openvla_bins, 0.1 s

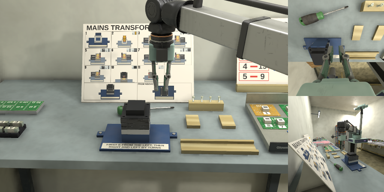R 52 -33 957, 1 91 41, 100 0 -2, 16. Base. Camera 505, -2 -91 -41

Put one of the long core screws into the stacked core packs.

144 130 143 129 126 127 43 128 128 128
